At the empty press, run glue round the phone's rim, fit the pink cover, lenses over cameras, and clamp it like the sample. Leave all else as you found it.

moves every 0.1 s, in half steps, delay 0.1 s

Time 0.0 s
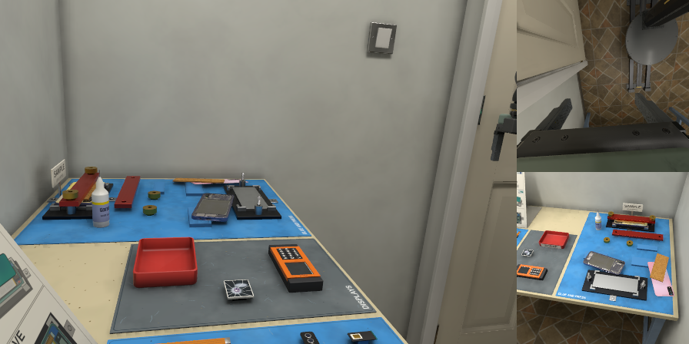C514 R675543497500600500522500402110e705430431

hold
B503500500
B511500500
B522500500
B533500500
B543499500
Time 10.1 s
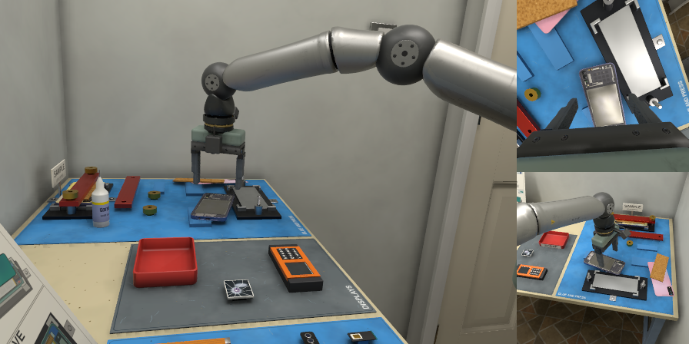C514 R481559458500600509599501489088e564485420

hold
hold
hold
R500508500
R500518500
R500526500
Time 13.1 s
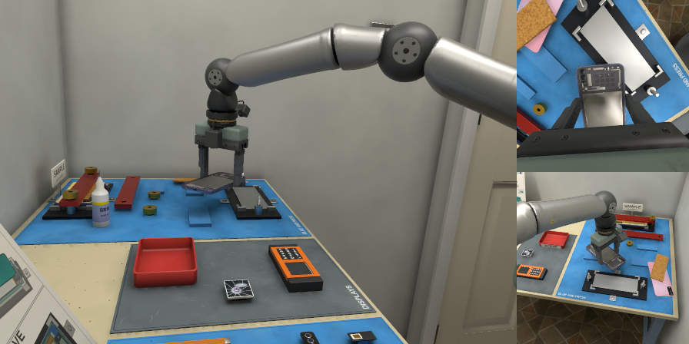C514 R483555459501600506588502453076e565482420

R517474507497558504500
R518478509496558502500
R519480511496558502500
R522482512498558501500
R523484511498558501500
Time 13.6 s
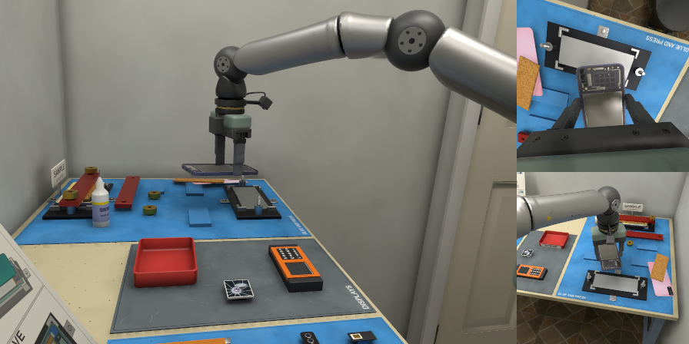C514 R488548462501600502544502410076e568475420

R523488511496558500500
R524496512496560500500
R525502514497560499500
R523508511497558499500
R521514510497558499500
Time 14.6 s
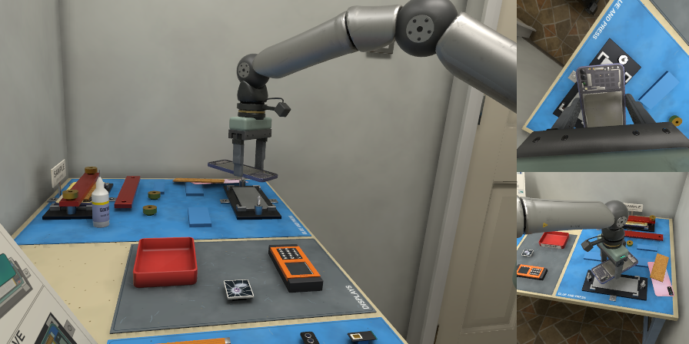C514 R500553468502600495436498423076e570472419

R508528503498558496500
R505530502498558496500
R504530503498554496500
R503528501498544496500
R503522501499532498500
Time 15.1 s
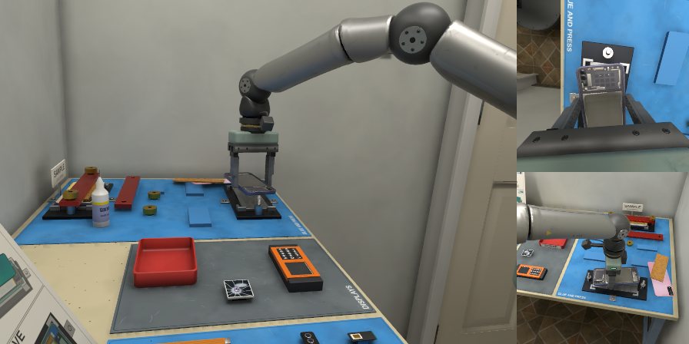C514 R501562468502600492405500468076e567476419

R502510499500516500500
R500504500500506500500
R500500500
hold
hold
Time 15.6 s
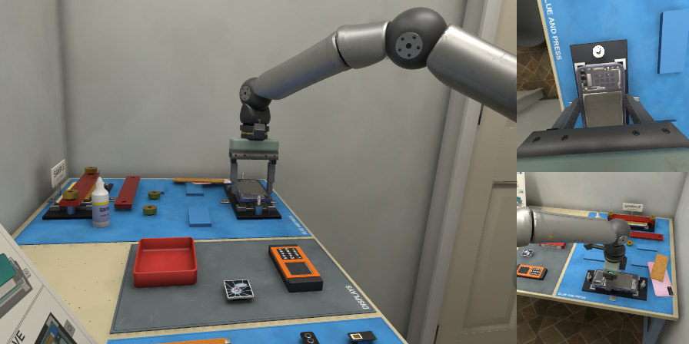C514 R502564468502600492402500479076e567476419

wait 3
R500502500
R498504501
R498506501
R500506500
R500504500
hold
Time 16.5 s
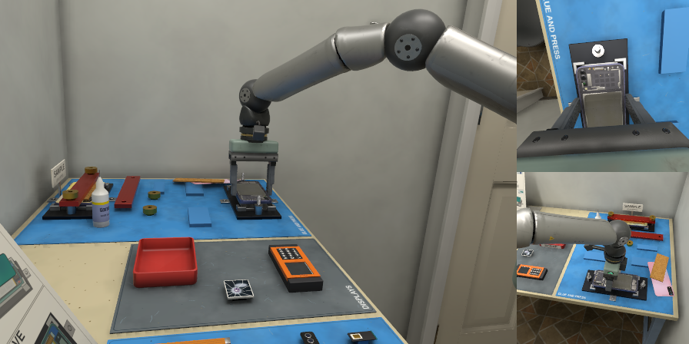C514 R501566468502600492402500479076e567477419

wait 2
R500500500
R500502500
R500506500
R500506500
R500506500
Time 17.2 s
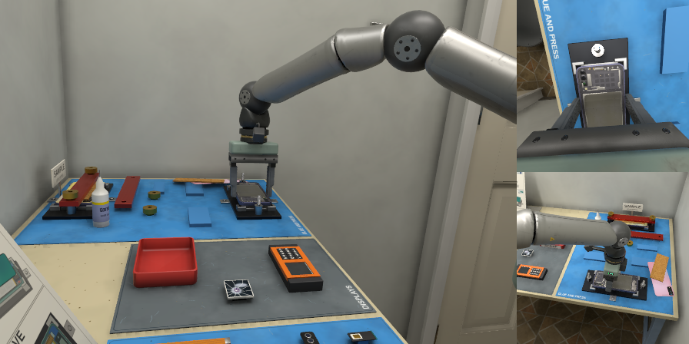C514 R501567468502600492402500479076e566478419

hold
R500502500
R500502500497498499500
hold
hold
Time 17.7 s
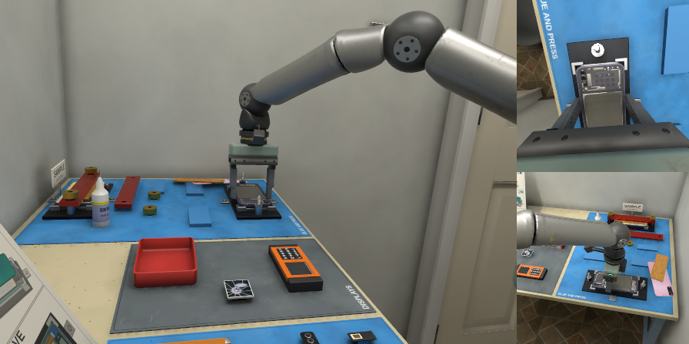C514 R501568468502600491402500478076e566478420

R500500500500500500510
R500500500500500500508
hold
hold
R500498500
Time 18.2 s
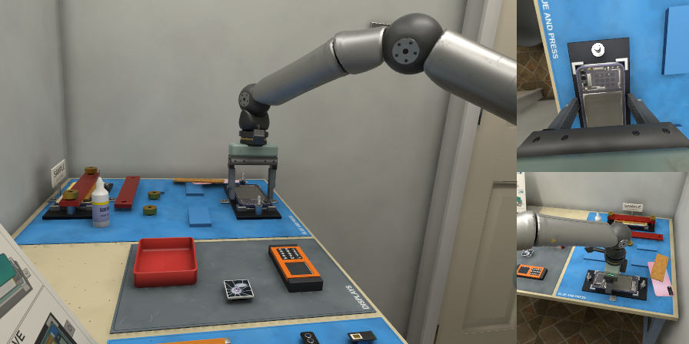C514 R501568468502600491402500478084e566478420

R500488500
R499478503501504502500
R493472513500514504500
R487472522498526505500
R478480536496542511500
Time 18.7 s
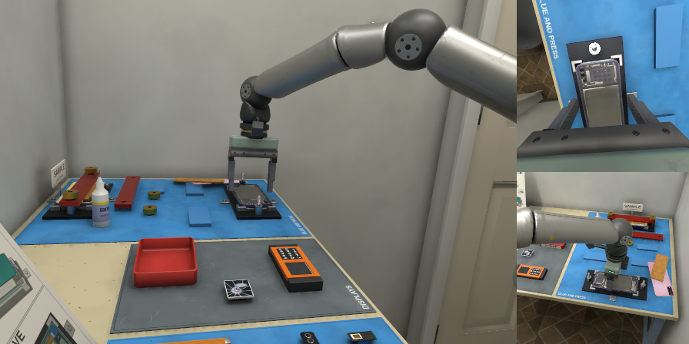C514 R500562471498600491401497489084e567477421

R472488546495558516486
R470492551491568518500
R470494551488572520500
R468496552483570520500
R468494552480570519500
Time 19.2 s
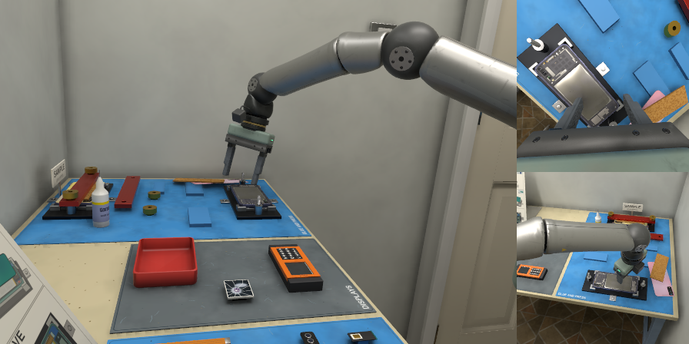C514 R491559484475596489415484551070e569482430

R468496552476570519500
R467494550474568520500
R468498552470566520500
R469498549467562519500
R470502551466560517500
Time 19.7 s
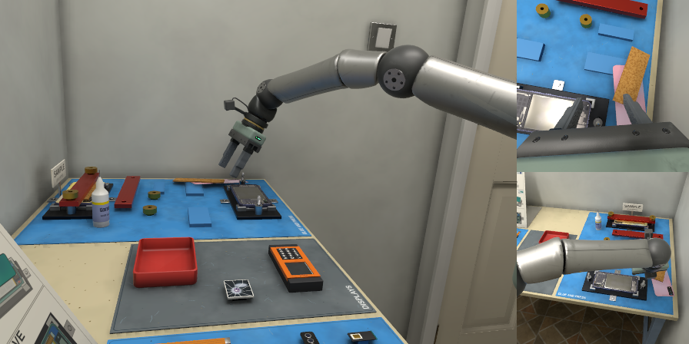C514 R483559497453588488461492592070e572489439

R472502548465554515500
R479504538472540512500
R483506529482526509500
R489504514491512505500
hold
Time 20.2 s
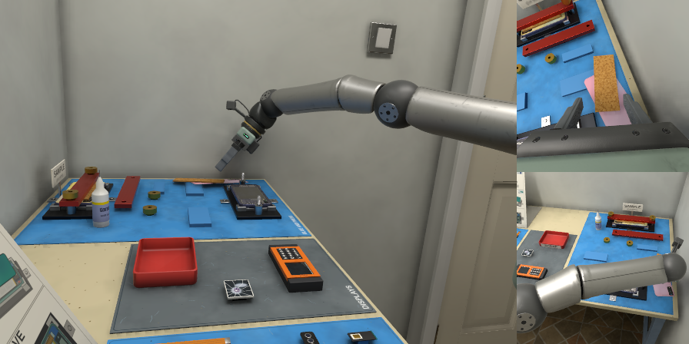C514 R477560508440579488498514599070e575505449

hold
hold
R499512498501500502500
R499522498502500504500
R499528498502500504500
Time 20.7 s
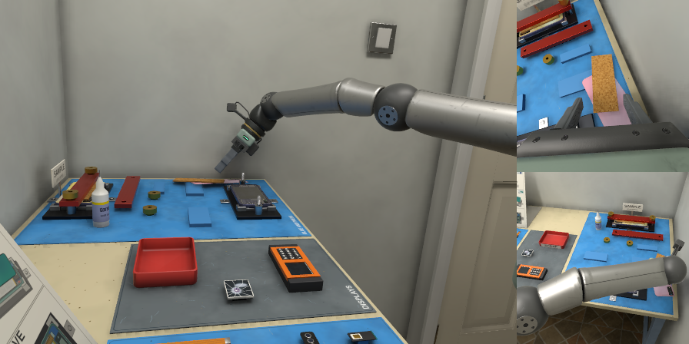C514 R477562508438578488499514599070e575506450

R502530499
R501526497
R500516500
R500506500
hold
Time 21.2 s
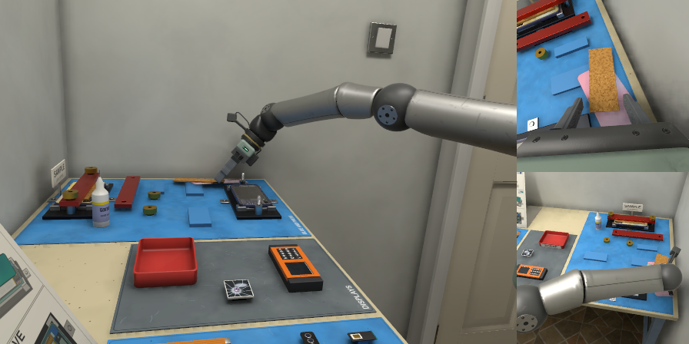C514 R477568507438577488498514599070e575507449

R500500500
R500500500501500502479
hold
hold
hold
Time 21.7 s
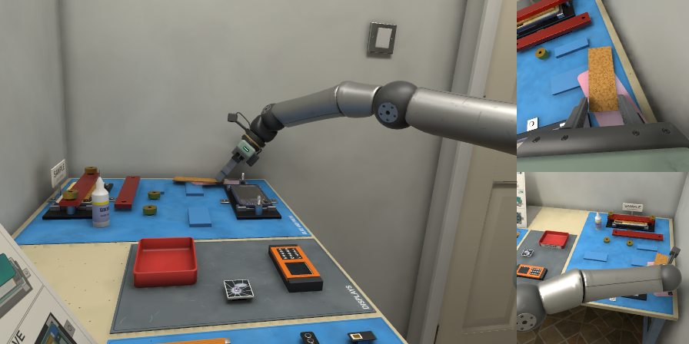C514 R477567507437577488498513599051e575506449

hold
hold
R500490500
R501478497501498497500
R501468484501492497500
R501464466504484498500
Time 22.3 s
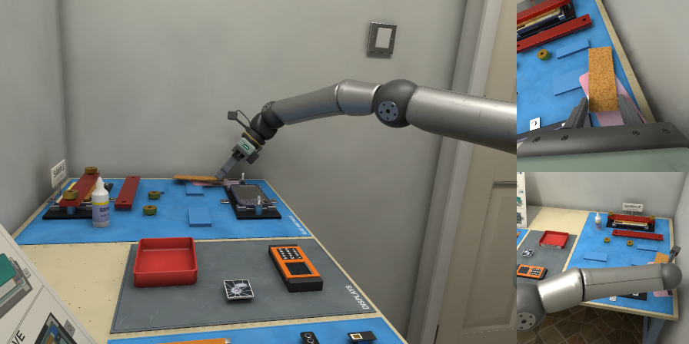C514 R477564507438578488497513599051e575503448

R503466436505468497500e489446465
R507474407507454496500
R508486391508446498500
R509496384507440501500
R508508382505438502500
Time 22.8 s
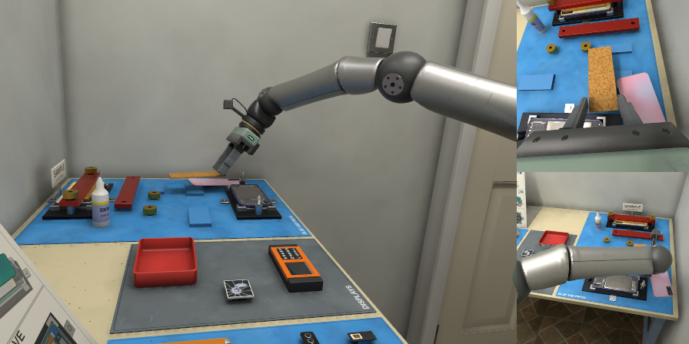C514 R479558484447580470459507591051e571488438

R509516385503438505500
R509522394500444509500
R509526406498452510500
R506524432498466505500
R504520460497480504500
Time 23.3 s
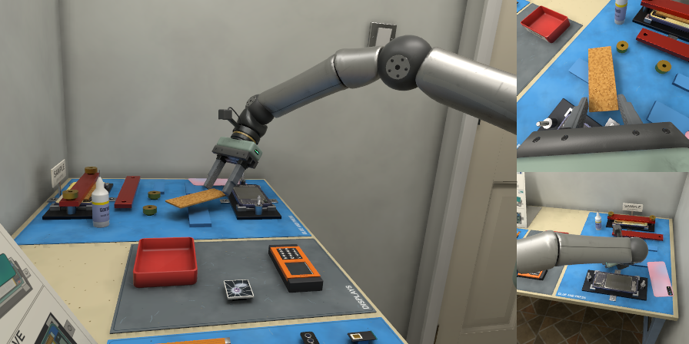C514 R481562457462578450421501561051e569486433

R502510481
R500502496500498500500
hold
hold
R500502500499500498500
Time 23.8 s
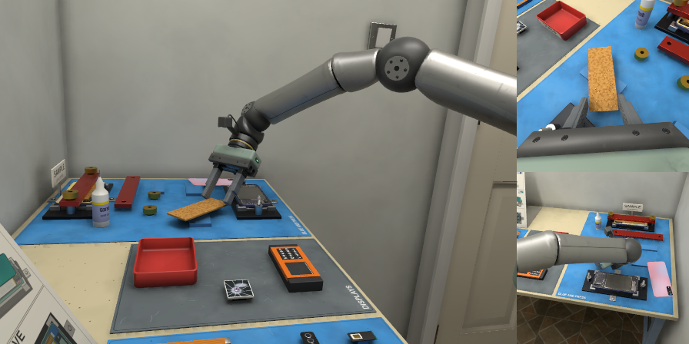C514 R481565451466577446416500554051e568487432

R500506500
R500512500501500497500
R500512500500500496500
R500510500
R500508500
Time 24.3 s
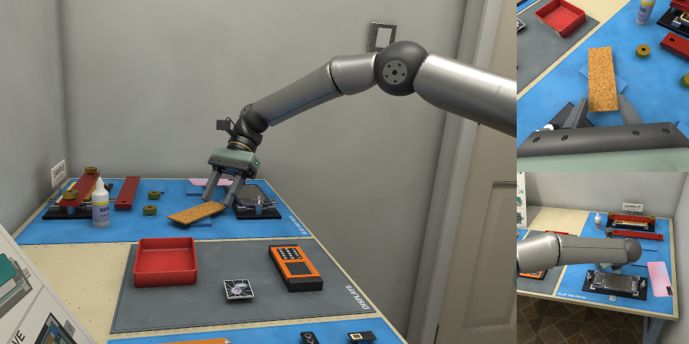C514 R481567451468577445416503554051e567489432

hold
hold
hold
R498500501500500500509
hold
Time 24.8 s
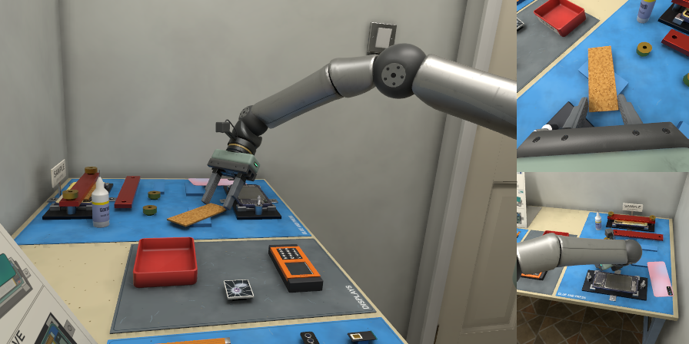C514 R481568451468577445416503554051e567490432

hold
hold
R501494502
R500484504500502500500
R498476519502508499500
R497474542504520498500
